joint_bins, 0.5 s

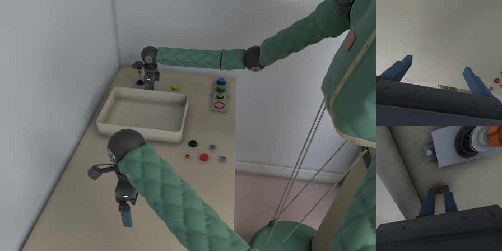R joints 31 30 -19 64 35 -89 2, 856 -500 826, 1 0 -100, 0 -100 0, 18. L joints 47 57 -54 108 68 -94 43, 716 369 1075, 0 0 -100, 0 -100 0, 110. Torso joints 916. Base. Camera 543 867 1803, 6 -75 -65, -99 -12 4

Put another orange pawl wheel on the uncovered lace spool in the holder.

99 146 140 184 139 96 144 17 128 128 128 128 128 128 128 255 128 128 128 128
